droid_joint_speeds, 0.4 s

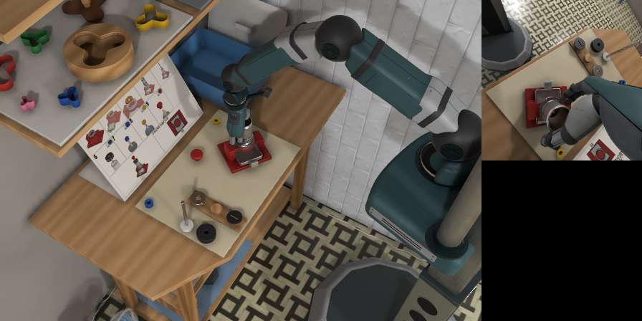R joints -18 58 81 41 -98, 604 134 147, 26 -54 -80, -34 72 -60, 73, tips 15 3 124, 21 91 126, 4 91 125. Torso joints 791. Base. Camera -164 872 1426, 43 -40 -81, -69 -72 -1

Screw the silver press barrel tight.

[0.04, -0.16, 0.36, -0.19, -2.16, 0.24, 0.000, 0.000, 0.000, 0.000, 0.000, 0.000, 0.000, 0.000, 0.000, 0.000, 0.000, 0.000, 0.000]
